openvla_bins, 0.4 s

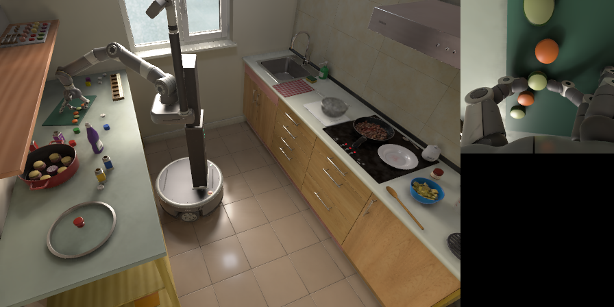R -1115 -329 1965, -1 73 69, -98 13 -15, 32, tips 0 -28 157, 30 119 161, 0 27 159, -30 119 162. Base. Camera 1122, 0 -73 -68

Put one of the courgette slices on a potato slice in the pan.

128 124 124 124 127 129 29 128 128 128 128 124 130 128 128 128 128 124 130 128 128 128
